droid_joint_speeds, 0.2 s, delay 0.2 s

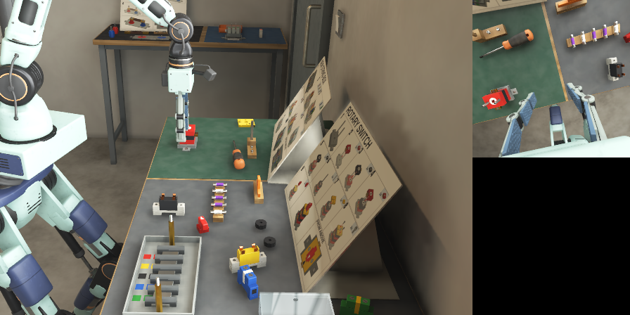R joints -24 16 1 116 0 49 9, 405 176 139, 0 0 -100, 29 -96 0, 76. Torso joints 366. Base. Camera 901 -979 681, -25 86 -45, 96 29 2

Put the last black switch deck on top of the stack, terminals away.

[0.00, 0.01, 0.00, 0.00, 0.00, 0.00, 0.00, 0.45, 0.000, 0.048, -0.139, -0.01]
